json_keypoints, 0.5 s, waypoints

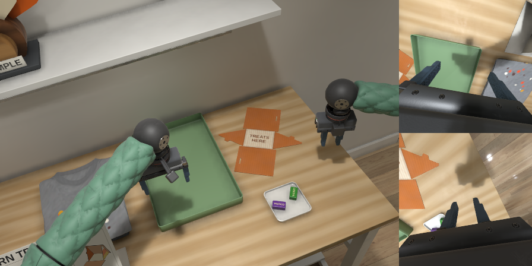R 727 -236 921, 0 -1 -100, -31 -95 1, 35. L 708 310 1003, 0 0 -100, 0 100 0, 110. Base. Camera 101 299 1847, 66 -12 -74, -29 -95 -11
{"right": {"points": [727.0, -235.3, 1041.1, 735.6, -210.0, 920.9, 718.4, -262.8, 921.4]}, "left": {"points": [708.7, 310.2, 1123.4, 708.4, 375.3, 1003.5, 708.5, 245.3, 1003.4]}, "base": [0.0, 0.0, 0.000]}

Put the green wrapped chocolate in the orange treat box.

{"right": {"points": [650.7, -75.2, 997.7, 667.5, -53.2, 877.7, 635.5, -98.5, 877.7]}, "left": {"points": [708.3, 310.7, 1123.3, 708.2, 375.8, 1003.4, 708.2, 245.8, 1003.3]}}
